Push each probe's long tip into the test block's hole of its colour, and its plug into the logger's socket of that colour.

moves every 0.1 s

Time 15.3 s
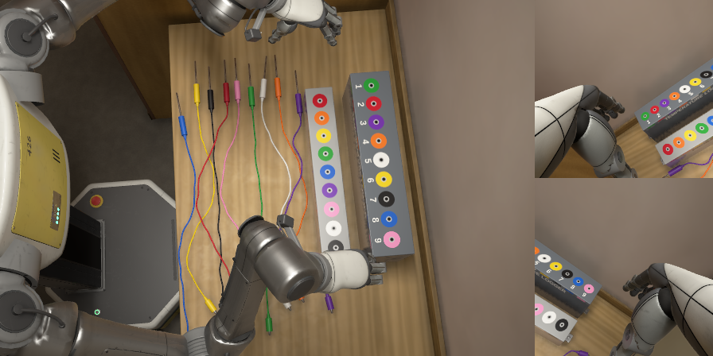C576 R533771274500600500600500508104t509490633i525612635m507613635r489613631e468786231 L516766389500600500400500492104t509510633i525388635m506387635r489387631e438765438

R499499499 L499499499
R499500499
R498505500501501499500
R497513501503502499500
R495522503505504498500
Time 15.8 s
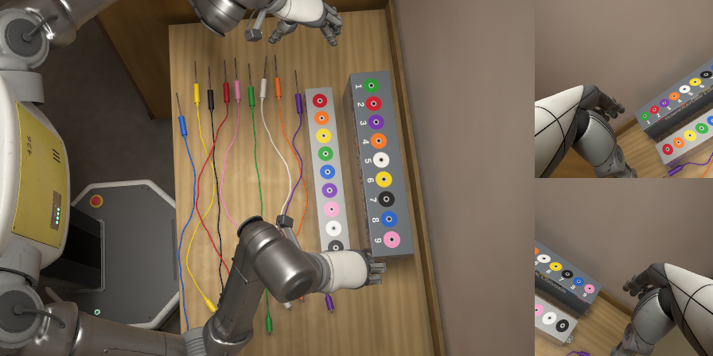C576 R533773275500600502600499507104t509490633i525612635m507613635r489613631e466788231 L517766389500600500400500492104t509510633i525388635m506387635r489387631e438765438

R492531504507506498500e476525497
R489538505509507497500e468530495
R485543505511508496500e460535495
R481547506513509496500e452538496
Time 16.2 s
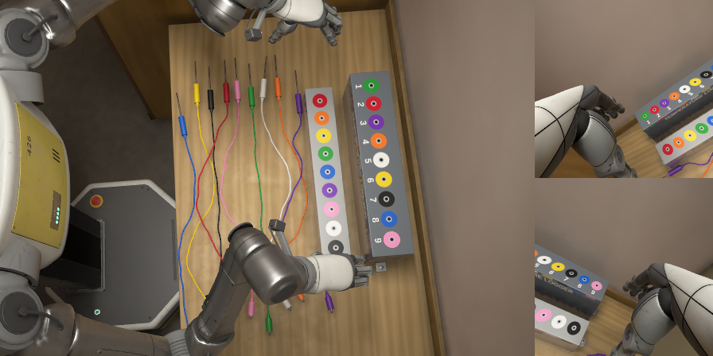C576 R529788277505599513600495497104t509490633i525612635m507613635r489613631e453800229 L517766389500600500400500492104t509510633i525388635m506387635r489387631e438765438

R475548507515509496500e444539497
R470547508516510495500e437537498
R464544508517511495500e430535499
R459540508518511495500e424530501
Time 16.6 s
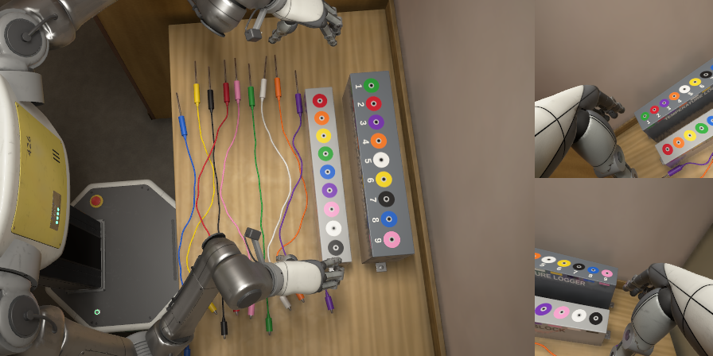C576 R520805281513594530598491483104t509490633i525612635m507613635r489613631e428816228 L516766389500600500400500492104t509510633i525388635m506387635r489387631e438765438

R455533507519511495500e421525503
R452526507520511495500e419518504
R451518506520510495500e420511506
R452511505519510495500e421504508
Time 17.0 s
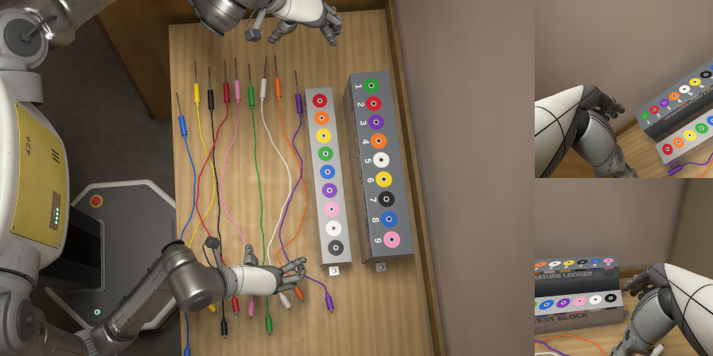C576 R500818285528580553593492464104t509490633i525612635m507613635r489613631e395824230 L516766389500600500400500492104t509510633i525388635m506387635r489387631e438765438

R453504503518509495500e426498510
R456499502517509495500e432494510
R460495501515508496500e440490510
R465492500513507497500e448488510
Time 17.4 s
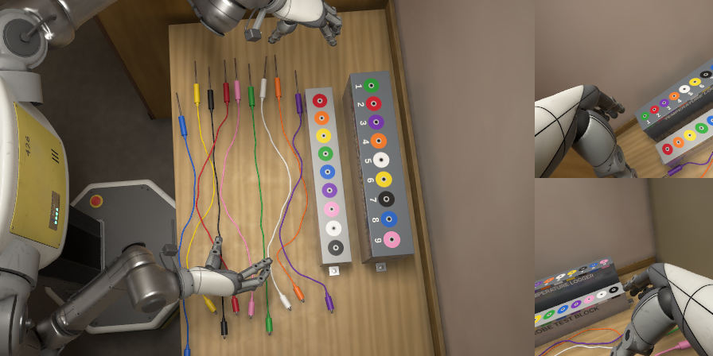C576 R482817287541563566587496450104t509490633i525612635m507613635r489613631e365821234 L516766389500600500400500492104t509510633i525388635m506387635r489387631e438765438

R471491499511505497500e457487509
R477492499509504497500e466489507
R483493499507503498500e475491505
R488494499505502499500e485494504
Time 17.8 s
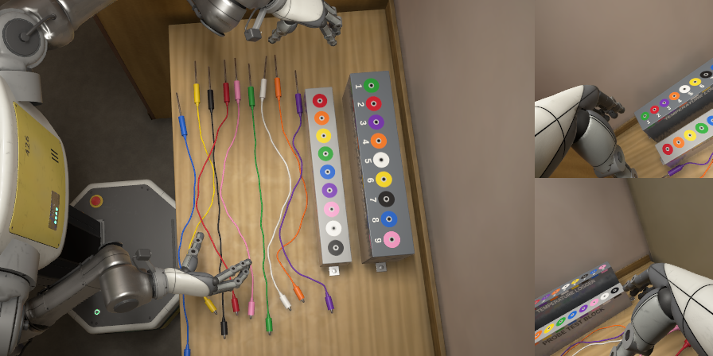C576 R473813287548553570583499444104t509490633i525612635m507613635r489613631e350817237 L516766389500600500400500492104t509510633i525388635m506387635r489387631e438765438

R494497499503501499500e493497502
hold
hold
R499499499
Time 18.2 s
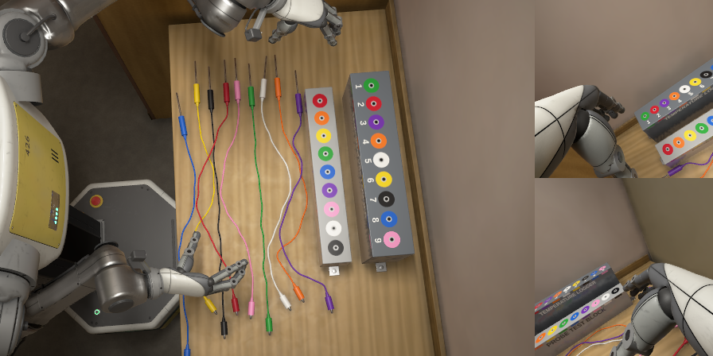C576 R472813287549551571583500444104t509490633i525612635m507613635r489613631e347816238 L517766389500600500400500492104t509510633i525388635m506387635r489387631e438765438

hold
hold
hold
R498499498
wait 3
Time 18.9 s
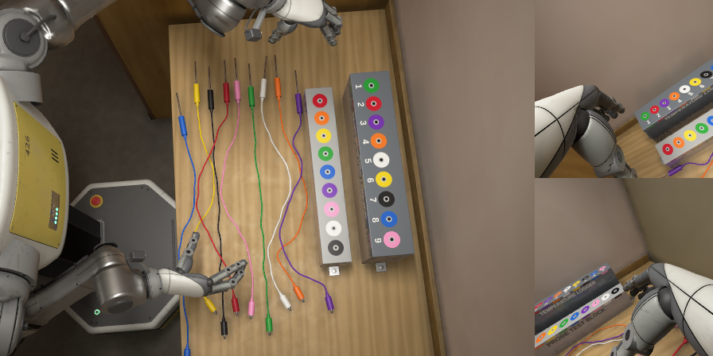C576 R471812287549551571583500444104t509490633i525612635m507613635r489613631e347815238 L516766389500600500400500492104t509510633i525388635m506387635r489387631e438765438

B502496495
B506485482
B511472467
B513467461
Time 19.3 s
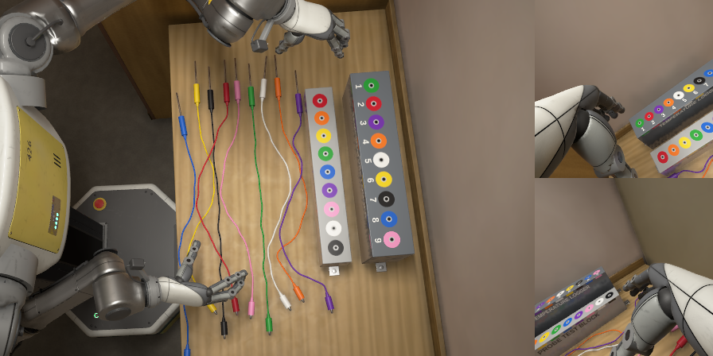C576 R472812278552551568580499440104t509490633i525612635m507613635r489613631e347815233 L522766379500600499400500496104t509510633i525388635m506387635r489387631e447765429

B510474468
hold
hold
hold
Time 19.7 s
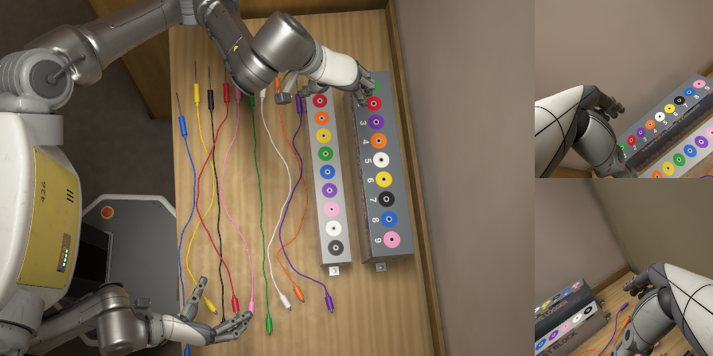C576 R475813262556550566576500436104t509490633i525612635m507613635r489613631e345815228 L530765359500600501400500502104t509510633i525388635m506387635r489387631e456765418

hold
hold
hold
hold
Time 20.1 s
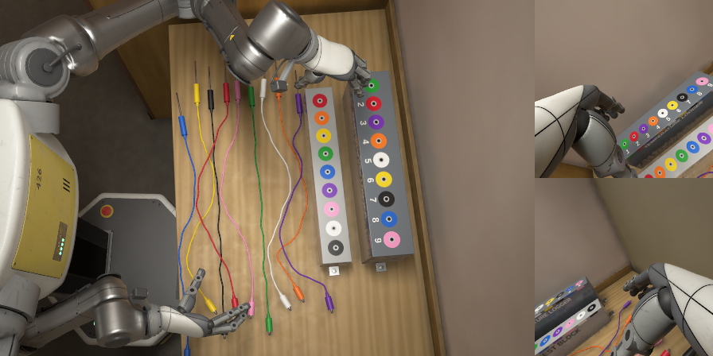C576 R474813265556551566576500435104t509490633i525612635m507613635r489613631e346815228 L530766362500600500400500502104t509510633i525388635m506387635r489387631e457765418

hold
hold
hold
hold
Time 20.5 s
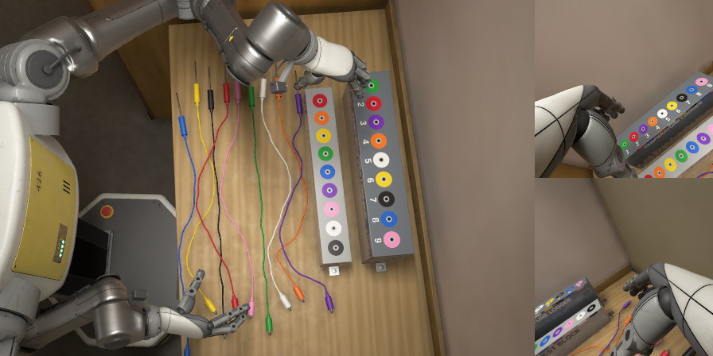C576 R474812265556551566576500435104t509490633i525612635m507613635r489613631e345815228 L529766362500600500400500502104t509510633i525388635m506387635r489387631e456765418

Li499500500m500503500
Li497500500m499521497r499514501
Li494500500m499551481r499542493
Li493500500m500559455r500565465
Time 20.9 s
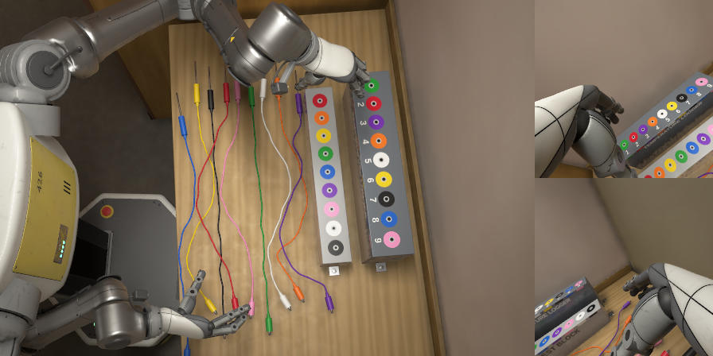C576 R474812265556551566576500435104t509490633i525612635m507613635r489613631e345815228 L530766362500600500400500502094t509510633i522388635m506413631r488405632e456765418

Lm501540451r501551445
Lm501515466r502526454
Lr501505477
Lm500500496r501501493
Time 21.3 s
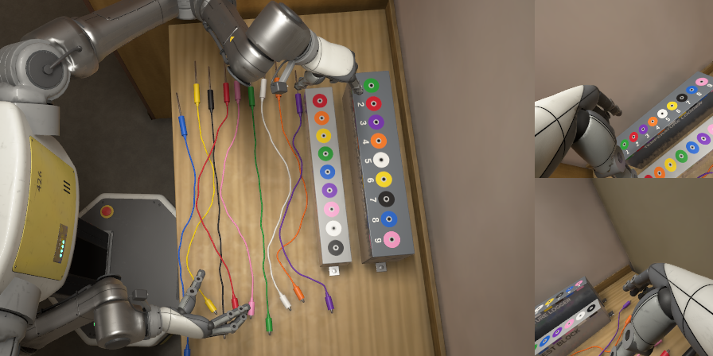C576 R474812265556551566576500435104t509490633i525612635m507613635r489613631e345815228 L529766362500600500400500502073t509510633i517389635m506453582r489457577e456765418

Lr500499495
L499500499r500499496
L499506500501500499500
L499516501e493516497
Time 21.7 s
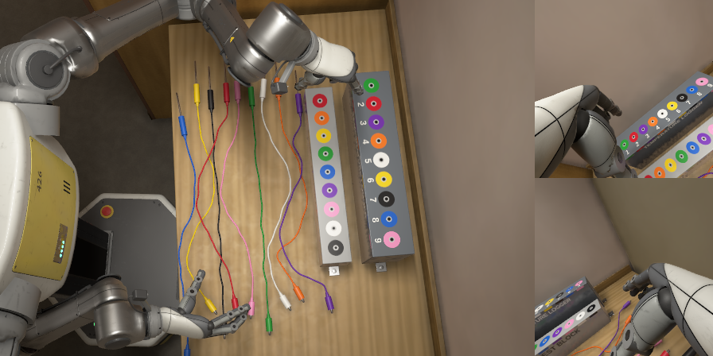C576 R474812265556551566576500435104t509490633i525612635m507613635r489613631e345815228 L530767362500600500400500502073t509510633i517389635m506453580r489456572e456766418

L498526503502500498500e488527493
L496536505504500497500e482536491
L493545507505500496500e475543490
L488553509506499496500e467549487
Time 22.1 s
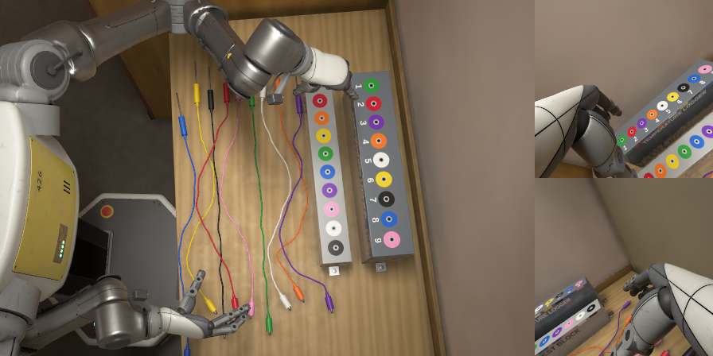C576 R474813265556551566576500435104t509490633i525612635m507613635r489613631e345815228 L529781365504600505400504502073t509510633i517389635m506453580r489456571e449779415

L482558512508499496500e458552484
L475561514510498496500e449553481
L467562516512497496500e441553478
L458560518514497497500e433550474
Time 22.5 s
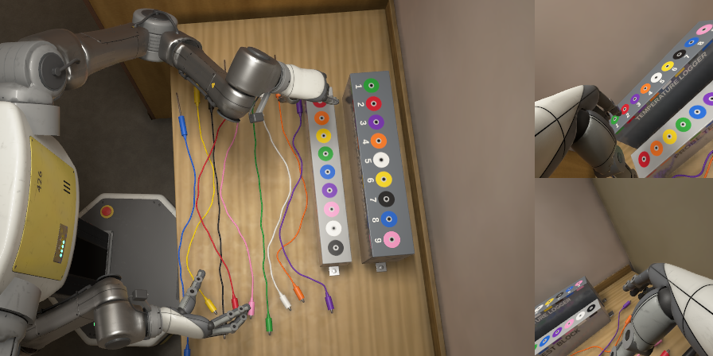C576 R474812265556551566576500436104t509490633i525612635m507613635r489613631e345815228 L520805371509598517400509500073t509510633i517389635m506453580r489456571e428801408

L450556519516497499500e427544471
L444551520517496500500e423536468
L439543520518495501500e422528467
L437535519519495502500e424520465
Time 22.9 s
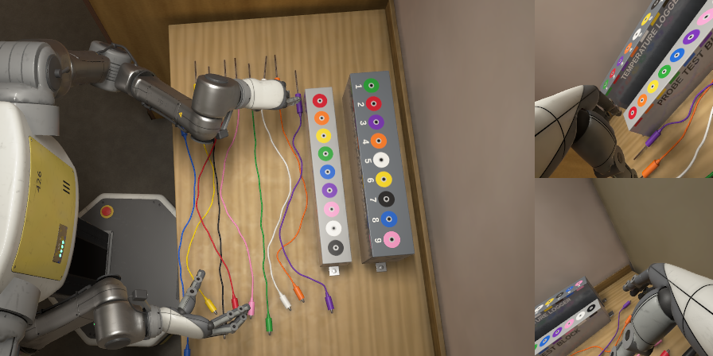C576 R474812265556551566576500436104t509490633i525612635m507613635r489613631e346815228 L498826381508592539401510497073t509510633i517389635m506453580r489456571e397816396

L437526517520496504500e429513465
L439519515519496505500e435506466
L445512513517497506500e444501469
L452507510515497506500e453497472
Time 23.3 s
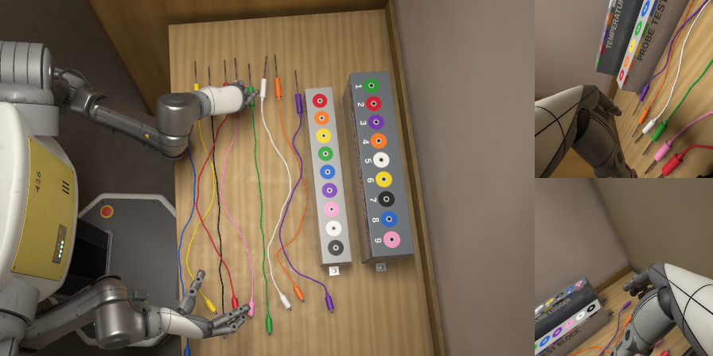C576 R474812265556551566576500436104t509490633i525612635m507613635r489613631e346816228 L473834388501579561400505494073t509510633i517389635m506453580r489456571e370819382

L462503508513498505500e464496477
L472501505510498504500e474496483
L482500503506499503500e485498489
hold
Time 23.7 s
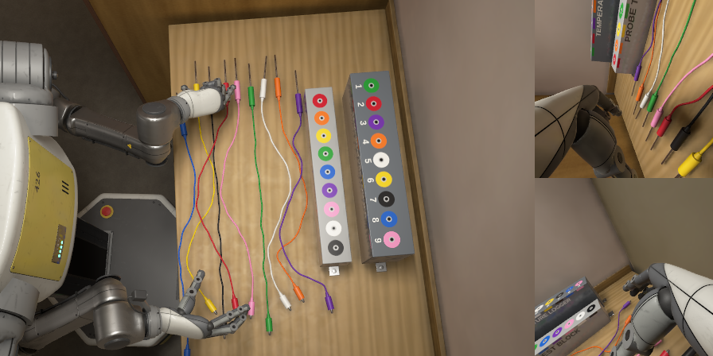C576 R474812265556551566576500435104t509490633i525612635m507613635r489613631e346816228 L461834391495570571400501492073t509510633i517389635m506453580r489456571e358817375

hold
hold
hold
hold
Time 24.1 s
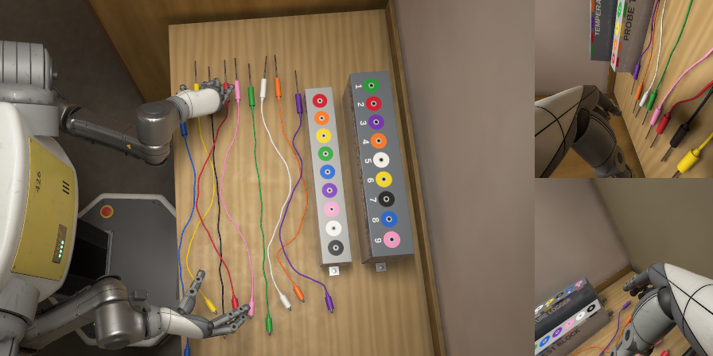C576 R474812265556551566576500435104t509490633i525612635m507613635r489613631e346816228 L460835391495570572400500492073t509510633i517389635m506453580r489456571e358818375

L499499499
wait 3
L500505500t501495501i500503501
L499513500t501492501i499506501
L499526500t502490500i500509500
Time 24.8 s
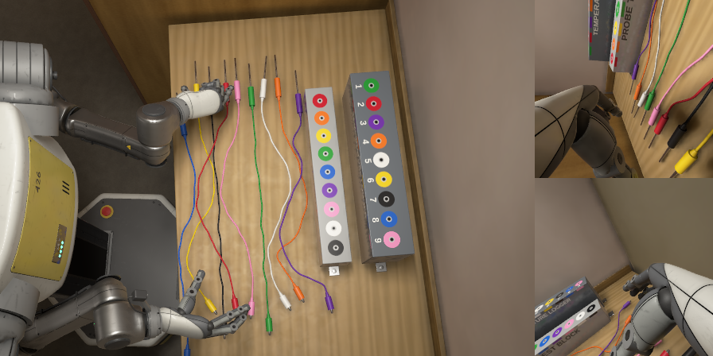C576 R474812265556551566576500435104t509490633i525612635m507613635r489613631e346816228 L460837391494570572400500492067t509505634i517393636m506453580r489456571e357817375

L499535499500499500500t502490500i500510500
L499536499t502490500i500509499
L500529500500500500500t502490500i500509500
L500516500t502489500i500510500
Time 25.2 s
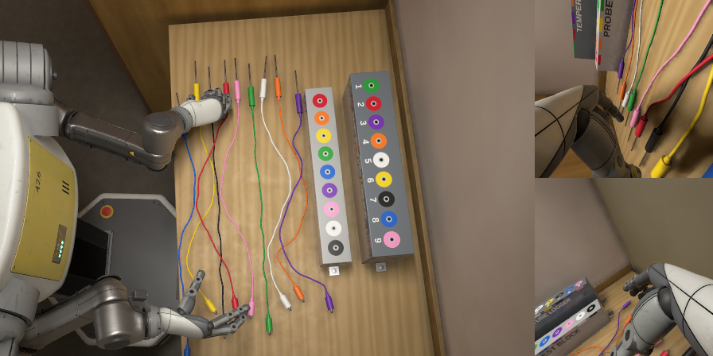C576 R474812265556551566576500435104t509490633i525612635m507613635r489613631e346816228 L460850391493569572400500491048t511493634i516405635m506453580r489456571e355817373

Lt502489500i500511500
L499500499t502490500i500511500
Lt502491500i500511500
Lt501492500i499511500
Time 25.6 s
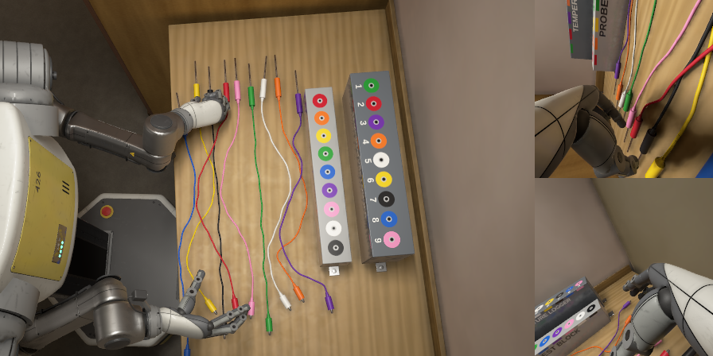C576 R474812265556551566576500435104t509490633i525612635m507613635r489613631e346816228 L460852391494569572400500492028t514480634i517419636m506453580r489456571e355817373

L500499500t501493500i499510500
Lt501493500i500505500
Lt500499500i501505499
Lt500488497i502516496m500500498r500500498
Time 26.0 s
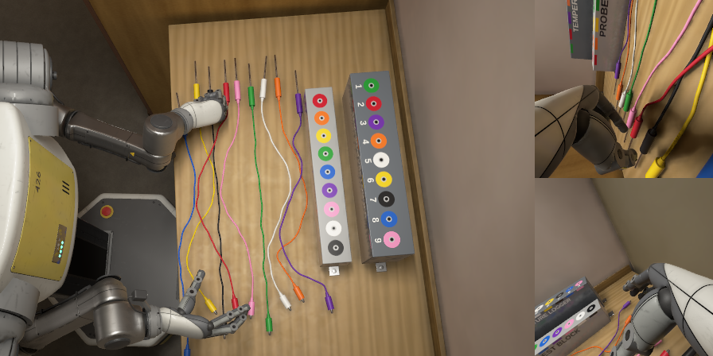C576 R474812265556551566576500435104t509490633i525612635m507613635r489613631e346816228 L460852391494569572400500492017t515473634i516427636m506453580r489456571e355817373

Lt500501500i500501500m501500500r500501500
Lt500498501i499497501m500500501r500500501
L500505500t500494499i500503499m500500499r500500499e501499504
L500516500t500500501i499497501m499500500r500499500
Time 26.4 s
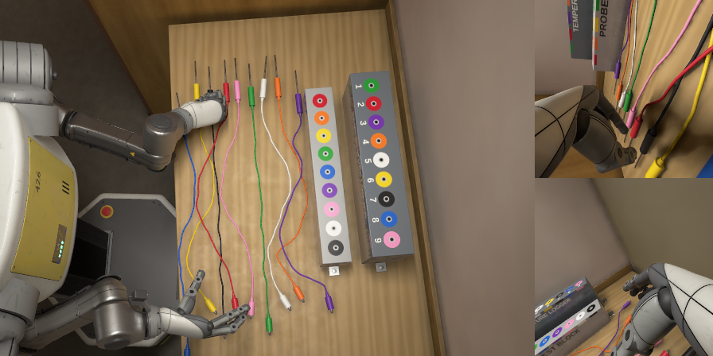C576 R474812265556551566576500435104t509490633i525612635m507613635r489613631e346816228 L460852391494569572400500492012t515470634i517431635m507453580r489457571e355817373

L499522500t500501500
L499521500i499494501m500500501r500500501
L499516500
L500511500
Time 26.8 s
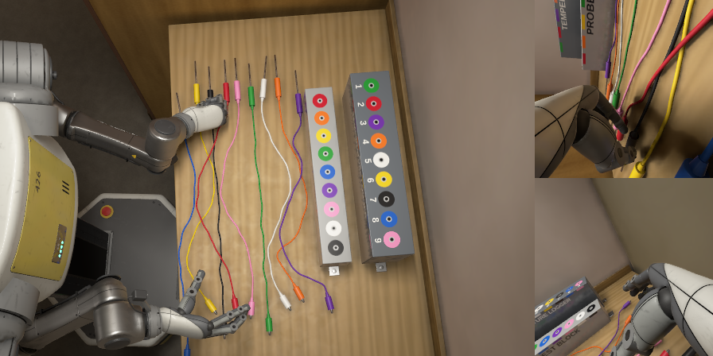C576 R474812265556551566576500435104t509490633i525612635m507613635r489613631e346816228 L460861391494569572400500491012t515469634i516430635m507453580r489456571e355817373

L500506500
hold
hold
L500501501
L501501503
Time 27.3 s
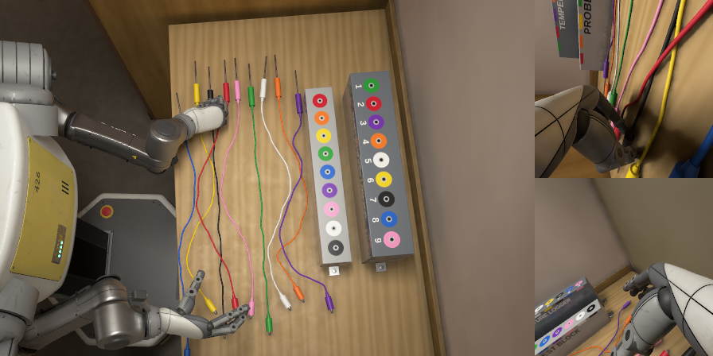C576 R474812265556551566576500435104t509490633i525612635m507613635r489613631e346816228 L460862391494569572400500491012t515469634i516430635m507453580r489456571e355817373

hold
Lt500500501i500498501
hold
Li500497501
Lt500498500i500500501
Lt501495500i500504501
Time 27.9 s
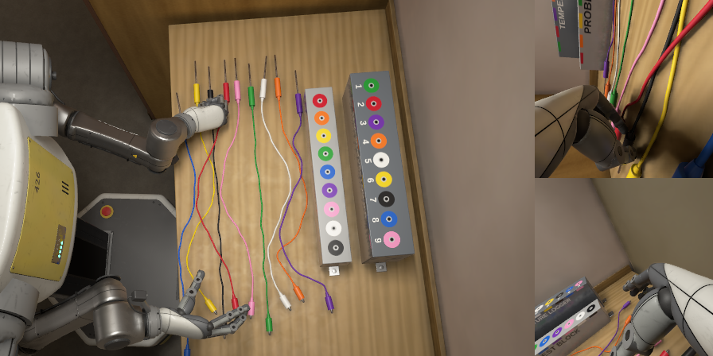C576 R474812264556551566576500435104t509490633i525612635m507613635r489613631e346816228 L461862392494569572400500492012t515469635i516430635m507453580r489456571e355817374

L500501501t501493500i500505500
Li501507500
Lt501493499i501509499
Lt501493499
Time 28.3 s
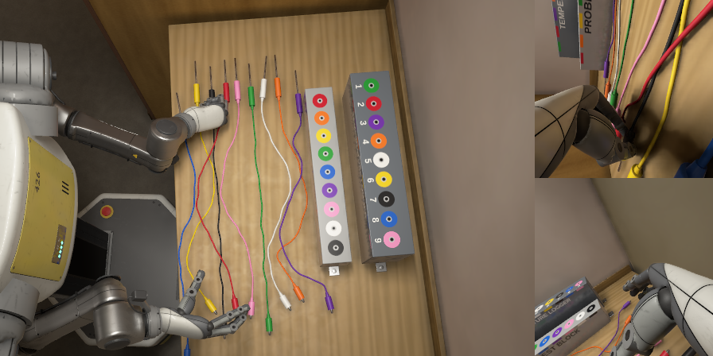C576 R474812264556551566576500435104t509490633i525612635m507613635r489613631e346816228 L461862392494569572400500492004t516464635i517435637m507453580r489456571e356817374

Lt501497499i501505499
Lt501488496i502515495m500500499r500500499
Lt502478492i504524490m500500496r500500497
Lt503471488i506531485
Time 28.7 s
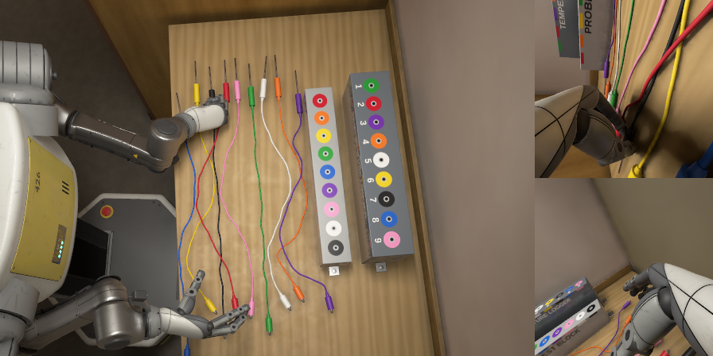C576 R474812264556551566576500435104t509490633i525612635m507613635r489613631e346816228 L461862392494569572400500492002t516462634i517436636m507453579r489456570e356817374

L498501500t503472488m500500497r500500497
L498498500t503471488m500500497r500500497
L499493500t503471488m500500497r500500497
L500487500t503474490i505527488m500500497r500500497
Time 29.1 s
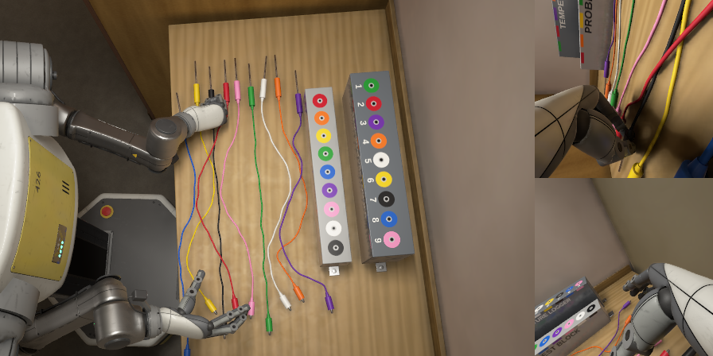C576 R474812265556551566576500435104t509490633i525612635m507613635r489613631e346816228 L460861392494569572400500492001t516462634i517437636m507453574r489456566e355817374

L500482499t502483494i503518493m500500497r500499497
L504477494498499499500t501486496i502515495m500500497r500499497
L510471487496498498500t501486496m500500497r500499497e511505493
L517468479492496496500t501485495m500500497e522508497
